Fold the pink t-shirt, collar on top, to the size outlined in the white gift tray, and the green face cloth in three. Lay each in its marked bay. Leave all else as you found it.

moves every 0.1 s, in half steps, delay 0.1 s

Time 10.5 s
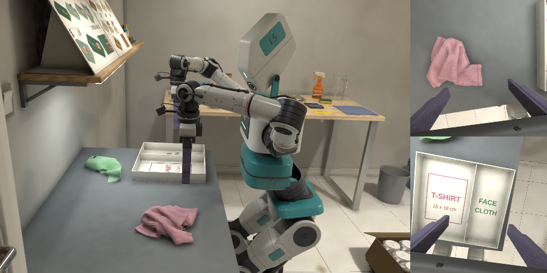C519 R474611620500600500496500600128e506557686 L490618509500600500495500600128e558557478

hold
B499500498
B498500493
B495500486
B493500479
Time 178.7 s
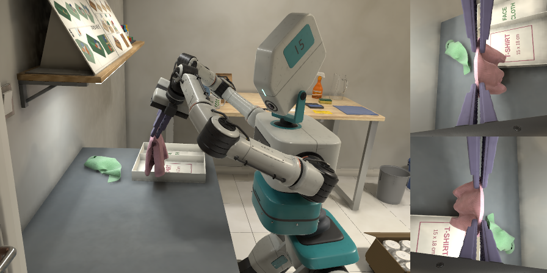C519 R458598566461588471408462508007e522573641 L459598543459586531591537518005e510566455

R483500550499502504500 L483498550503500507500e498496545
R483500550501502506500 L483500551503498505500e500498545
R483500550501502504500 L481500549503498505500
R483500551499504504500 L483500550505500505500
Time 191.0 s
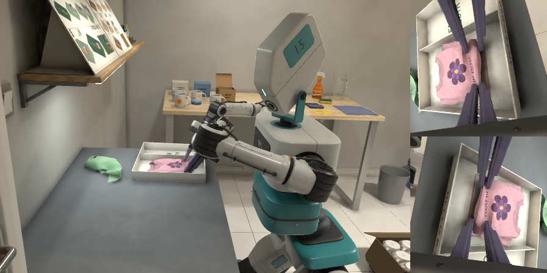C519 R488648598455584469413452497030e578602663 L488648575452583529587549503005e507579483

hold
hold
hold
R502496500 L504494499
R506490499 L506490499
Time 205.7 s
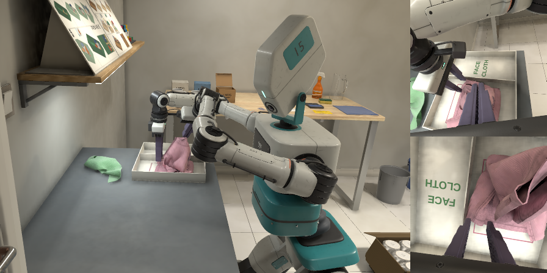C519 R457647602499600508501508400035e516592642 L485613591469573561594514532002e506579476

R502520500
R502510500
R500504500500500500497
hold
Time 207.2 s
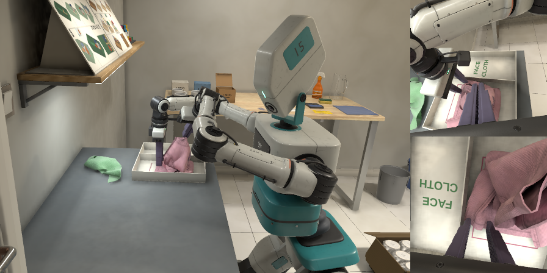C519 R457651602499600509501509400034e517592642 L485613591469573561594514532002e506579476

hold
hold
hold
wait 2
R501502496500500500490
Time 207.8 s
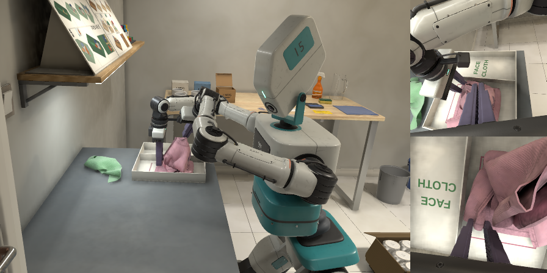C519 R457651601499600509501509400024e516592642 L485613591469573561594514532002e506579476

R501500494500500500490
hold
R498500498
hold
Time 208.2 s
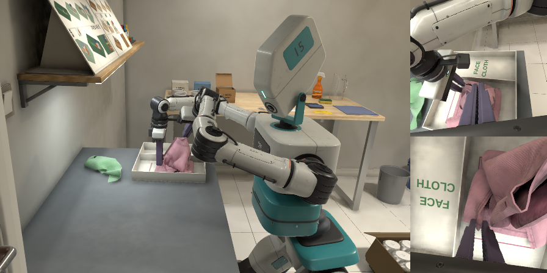C519 R458651600499600509501509400014e516592642 L485613591469573561594514532002e506579476

hold
R501500496500500500495
R501500494
R501500494
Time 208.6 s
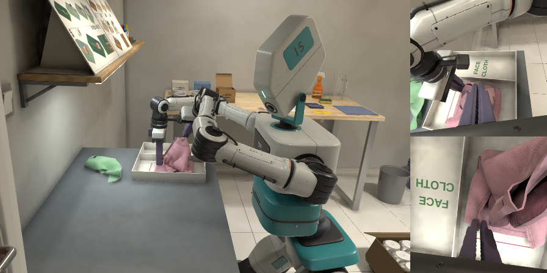C519 R458651600499600509501509400008e516592641 L485613591469573561594514532002e506579476

hold
hold
hold
R499500496500500500497
R499500494
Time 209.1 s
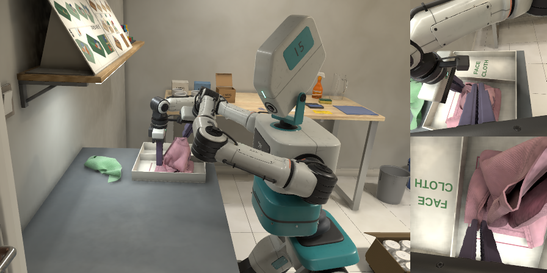C519 R458651599499600509501509400008e516592641 L485613591469573561594514532002e506579476

hold
R500500498
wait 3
R500500500500500500507
hold
hold
R499496496e497490497
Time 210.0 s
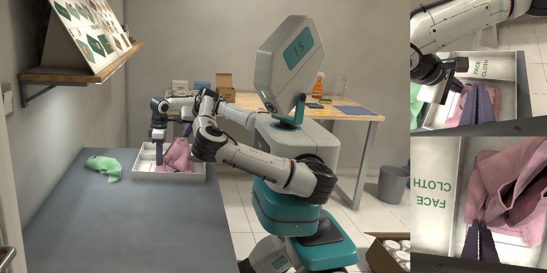C519 R458651598499600509501509400004e515592641 L485613591469573561594514532002e506579476

R498492491
R499492487498500500500
R498498489494500499500
R498498491492500500500
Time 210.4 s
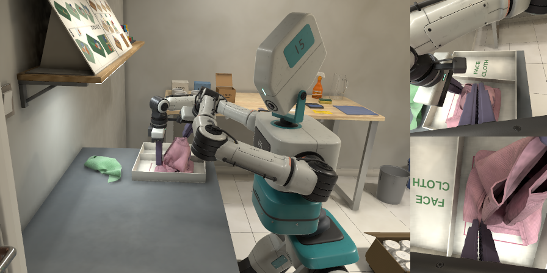C519 R457650597499600508501508400004e514590640 L485614591469573561594514532002e506578476

R500500492490500500500
R501502494492500500500
R500504498494500501500
hold
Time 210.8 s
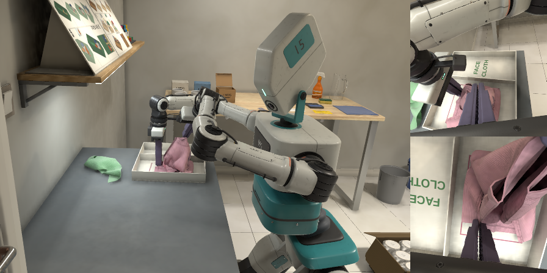C519 R457650595500600502501502400004e515591641 L485613591469573561594514532002e506578476

R500500500498500500500
hold
hold
R501500496500500500514
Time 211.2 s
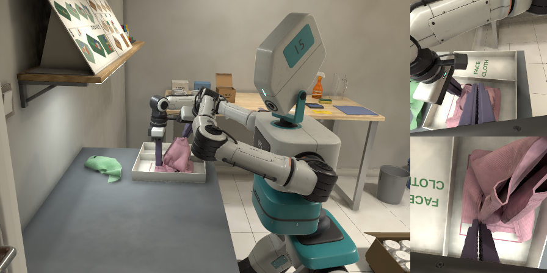C519 R457650595500600500501500400004e516592641 L485613591469573561594514532002e506578476

R500500492
R500500490
R500500492
hold
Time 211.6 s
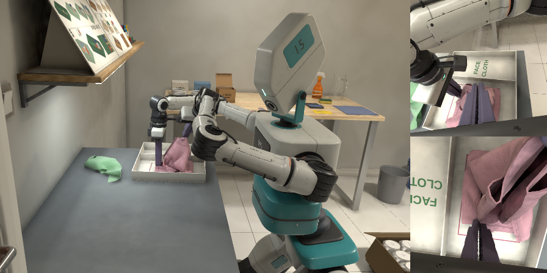C519 R457650594500600500501500400006e515592641 L485613591469573561594514532002e506578476

hold
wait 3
R500496492498500500500
R498494483
R497492475496500499500
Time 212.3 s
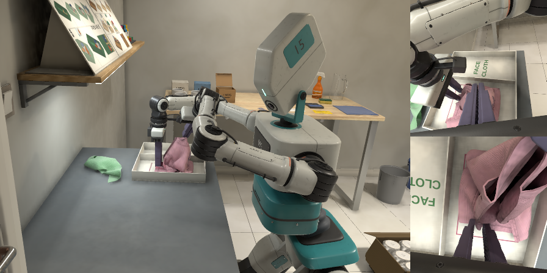C519 R457650592500600499501499400018e515592641 L485613591469573561594514532002e506578476

R496488471494500501500
R496486472494500501500
R495484474494500499500
R496484479496500499500
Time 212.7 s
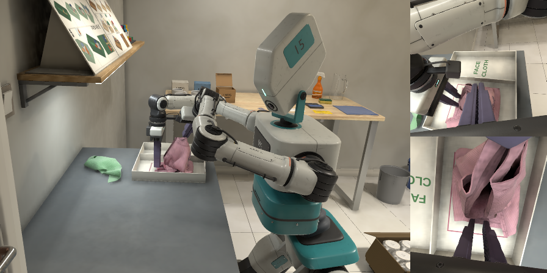C519 R457647587500600496501496400018e513591638 L485613591469573561594514532002e506578476

R498486483496500501500
R498492491
R498498498
hold
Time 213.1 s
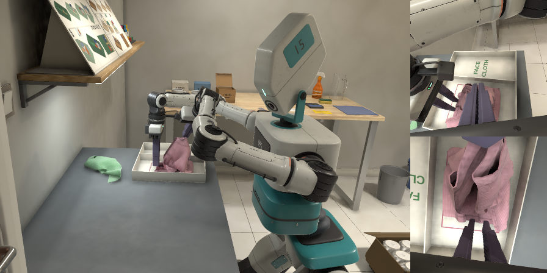C519 R456644583500600493501493400018e512590637 L485613591469573561594514532002e506578476

R500500500
hold
R501498496500500500518
R501498486
R499496475
R498498471498500500500
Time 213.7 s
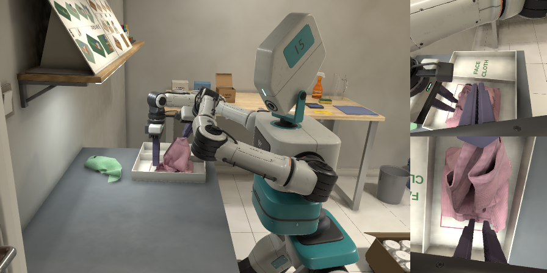C519 R456644582500600493501493400018e511590636 L485613591469573561594514532002e506578476

R501500469
R501504469498500500500e490496488
R502508474e490496488
R500512480e492500490
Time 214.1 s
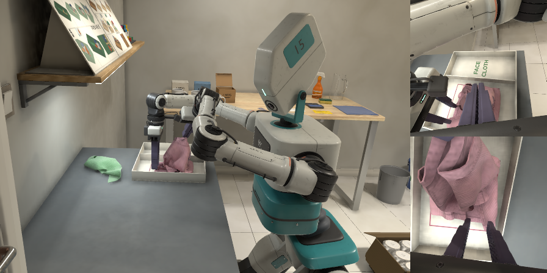C519 R456644575500600492501492400036e508590633 L485613591469573561594514532002e506578476

R501512488
R501506494
hold
hold
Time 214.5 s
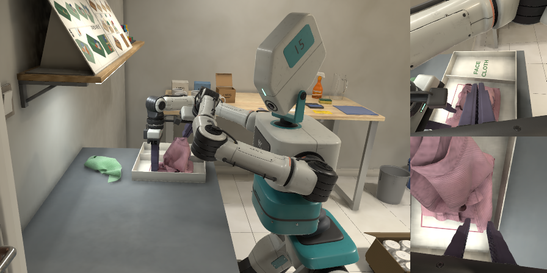C519 R456646572500600492501492400036e507590632 L485613591469573561594514532002e506578476

hold
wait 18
R500506500
R500512500
R500516500
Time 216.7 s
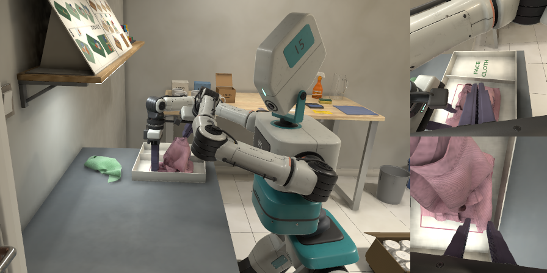C519 R456647572500600492501492400036e507590632 L485613591469573561594514532002e506578476

R500518498
R500518498
R500514500
R500508500
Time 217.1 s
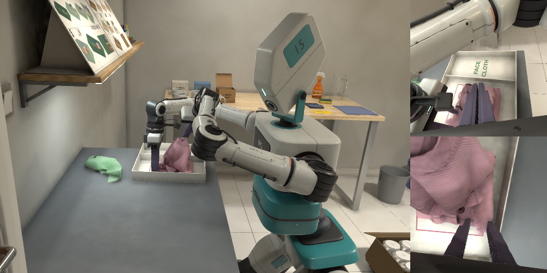C519 R457651572500600492501492400036e507592632 L485613591469573561594514532002e506578476

hold
hold
R501502504500500500490
R500502508
hold
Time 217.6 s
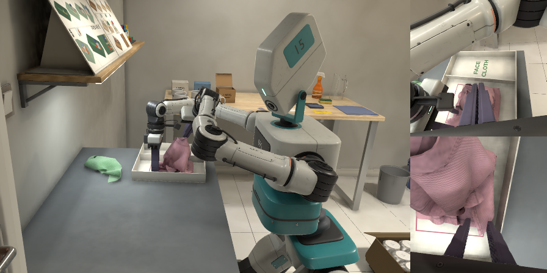C519 R457651572500600492501492400036e507592632 L485613591469573561594514532002e506578476

hold
hold
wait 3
R499500504500500500490
R500500508
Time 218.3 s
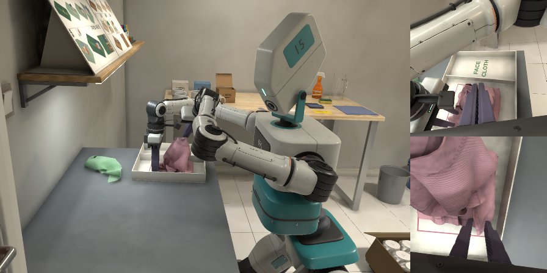C519 R457651573500600492501492400026e508592633 L485613591469573561594514532002e506578476

hold
hold
hold
hold
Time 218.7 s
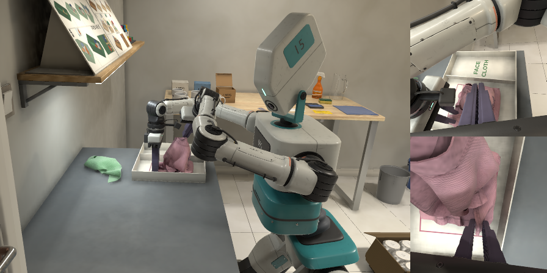C519 R457651574500600492501492400016e508592633 L485613591469573561594514532002e506578476

hold
hold
R499500504500500500492
R498500508
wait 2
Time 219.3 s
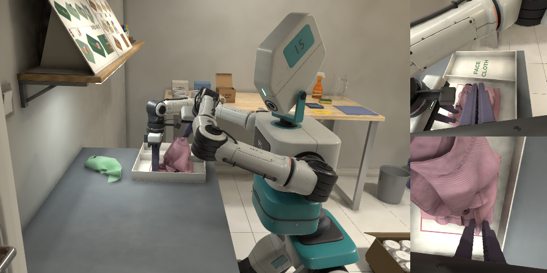C519 R456651575500600492501492400016e509592634 L485613591469573561594514532002e506578476

hold
hold
hold
R501502504500500500497
R500502508
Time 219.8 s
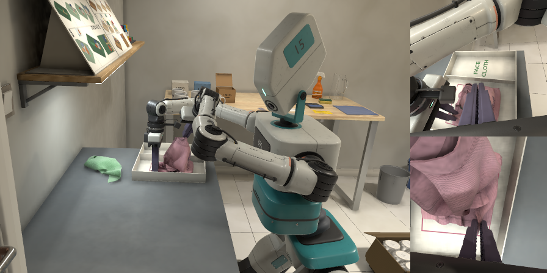C519 R456651575500600492501492400005e509592634 L485613591469573561594514532002e506578476

hold
R499502504
hold
R500502502500500500507
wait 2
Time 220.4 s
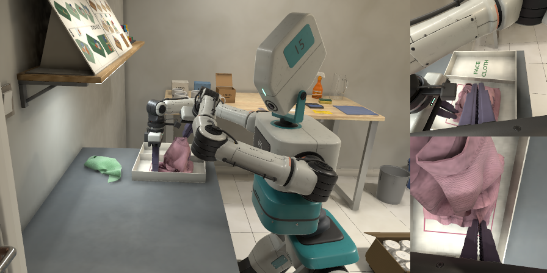C519 R456651576500600491501491400005e509593634 L485613591469573561594514532002e506578476

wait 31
R500498502502500500500
R499496504506500499500
R499496506508500500500
R499496506506500499500
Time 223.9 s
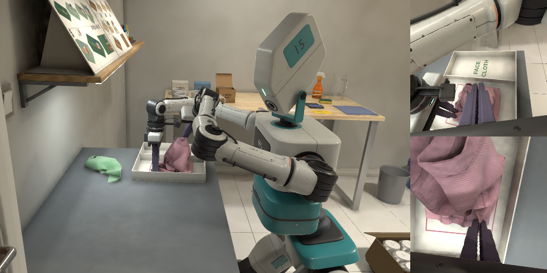C519 R456650577500600494501494400005e509592634 L485613591469573561594514532002e506578476

R499496504504500501500
hold
hold
hold
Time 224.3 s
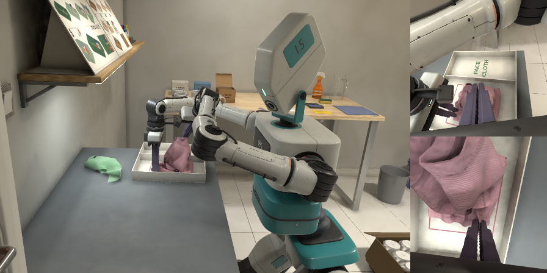C519 R456650577500600497501497400005e508591633 L485613591469573561594514532002e506578476

R500500502502500500513
R499498506
R501498506504500499500
R500498508504500499500
hold
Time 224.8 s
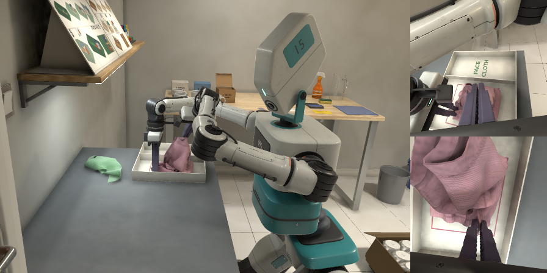C519 R456649578500600499501499400017e508591633 L485613591469573561594514532002e506578476

hold
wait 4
R499496506
R497490514
R491482521
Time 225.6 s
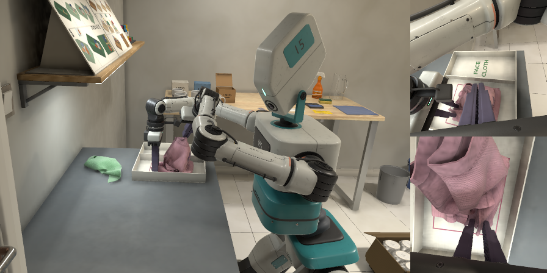C519 R456649579500600500501500400018e508591633 L485613591469573561594514532002e506578476

R487476524
R480470524
R477470522e497482493
R475470519
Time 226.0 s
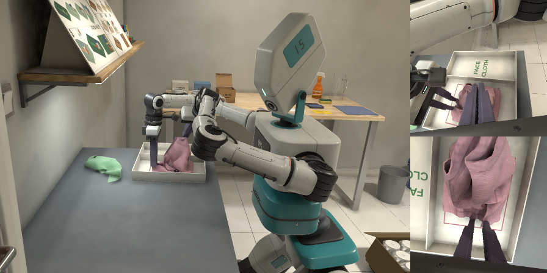C519 R453644584500600500501500400018e509589633 L485613591469573561594514532002e506578476

R473470519
R474472517
R472474514
R477480511
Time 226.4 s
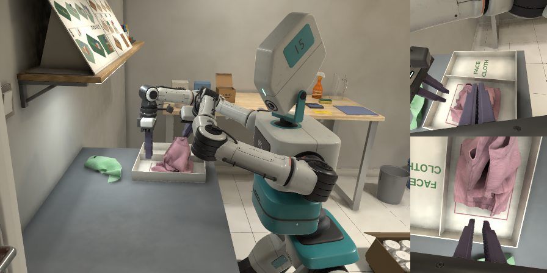C519 R447638588500600499501499400018e507586631 L485613591469573561594514532002e506578476

R484486507
R493494505
R498498502
hold
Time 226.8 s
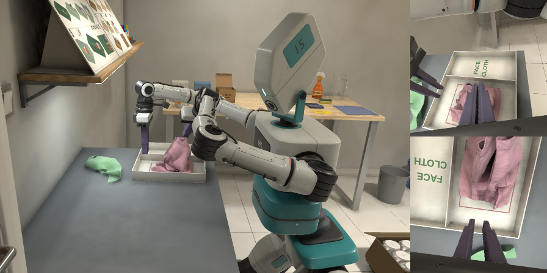C519 R444634590500600500501500400018e506585628 L485613591469573561594514532002e506578476

hold
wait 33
R499498504500500500518 L496500499502500498500
R500496510 L490500500503500497500
R500494518498500500500 L478502499504498491500
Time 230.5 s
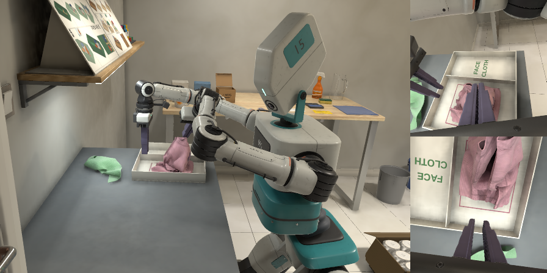C519 R444634590500600500501500400018e506585628 L485613591469572561594513532002e505578476

R498490526 L469504499503496486500
R499488531496500501500 L464508498505496487500
R499488531496500501500 L462510498505496487500
R499490533496500499500 L459512499
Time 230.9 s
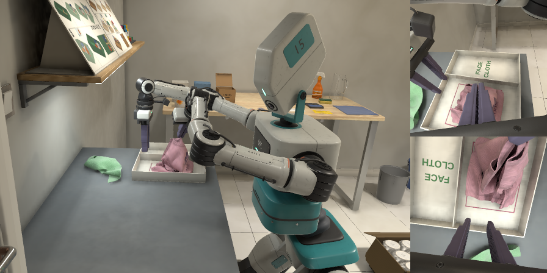C519 R444632595500600498501498400036e508585631 L479614591474573563594504534002e504582475

R499490534496500499500 L461514500
R499490534496500501500 L463518500
R499492533496500501500 L464520498
R501494533496500499500 L464522498
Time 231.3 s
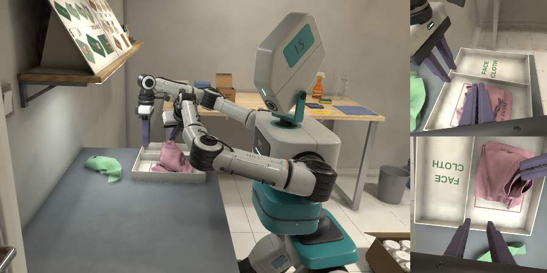C519 R443630603500600494501494400036e510585634 L470618590476573564594500535002e504586476

R503494533496502499500e510492510 L464522498
R507494534494504499500 L467526499
R509496533494504499500 L469528499
R512498531494502501500 L471528500
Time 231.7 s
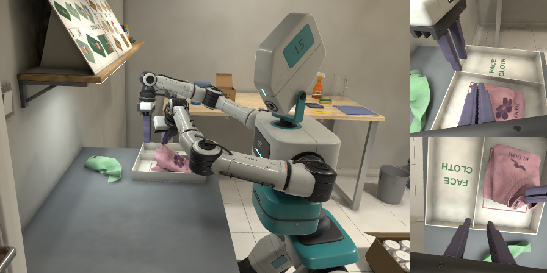C519 R444629610500600491500491400036e512584636 L462623590476573564594500535002e504590478

R513498525494502501500 L478526499
R510498519496502499500 L484520499
R506498511 L490512500
L496506499
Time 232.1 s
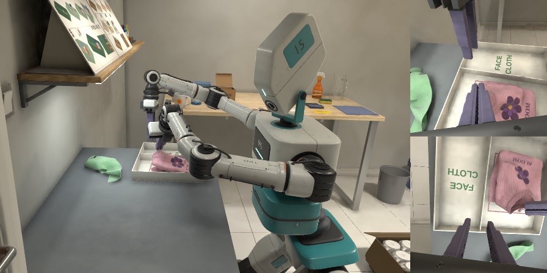C519 R446628616500599486498486401036e516585640 L457628590476573564594501535002e503594479

L500502500
R500500500 L500500500500500498500
hold
L500500500
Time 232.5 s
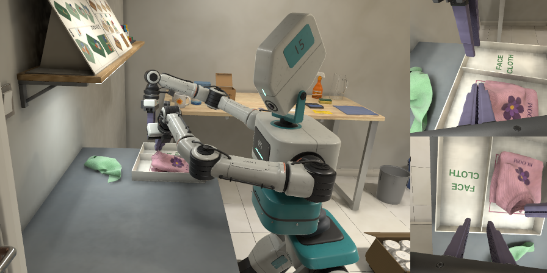C519 R446628616500599486498486401036e516585640 L457629590476573564594500535002e503594479

hold
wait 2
L496504499
L494510499
L490518500e499500504
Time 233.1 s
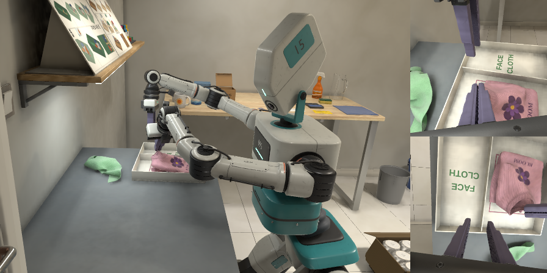C519 R446628616500599486498487401036e516585640 L456629590476573564594500535002e503595480

L485524501e501506504
L484526500
L486528499
L488528499
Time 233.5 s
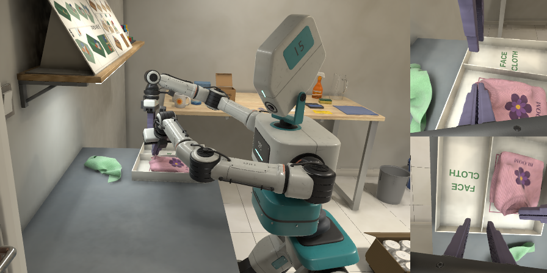C519 R446628616500599486498486401036e516586640 L453635590476573564594500535002e504597480

L488530499
L489532502
L491532502
L492530500
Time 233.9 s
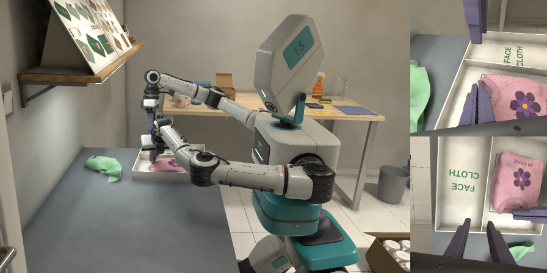C519 R446628616500599486498487401036e516586640 L451641590476573564594500535002e504600481

L494528501
L496522501
L498516500
L500508500
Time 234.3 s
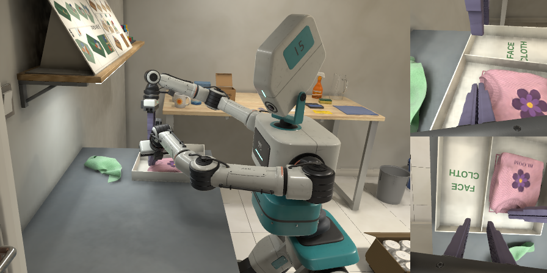C519 R446628616500599486498487401036e516586640 L450647590476573564594500535002e504604482

L500502500
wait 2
L500498500500500500514
hold
L500500500
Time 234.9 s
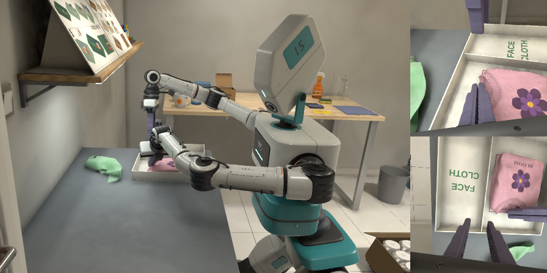C519 R446628616500599486498486401036e516586640 L450647590476573564594500535002e504604482

hold
hold
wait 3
L500492498
L501480496
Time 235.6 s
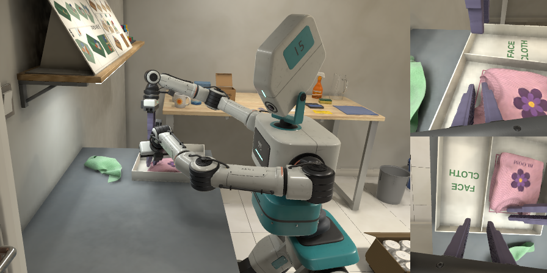C519 R446628616500599486498486401036e516586640 L450647590476573564594500535016e504604482

L500464490498500502500
L500454480e493464484
L501450467495504503500e493462476
L501452457491506504500
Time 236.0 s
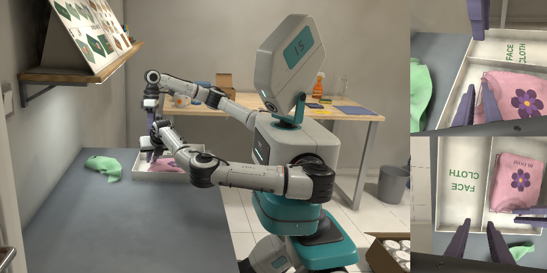C519 R446628616501599486498486401036e516585640 L450640587476574563594501535016e503600480

L502458451489504504500
L503468449489504504500
L503474447489506506500
L502478443487506505500
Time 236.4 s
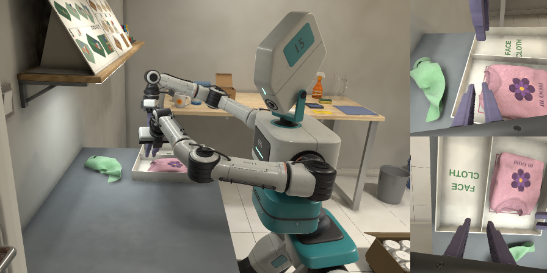C519 R446628616500599486498486401036e516585640 L451631577475577558595506532016e503593473

L501480441485506505500
L501484439485506505500
L502488437487506505500
L503492441487506503500e503482466
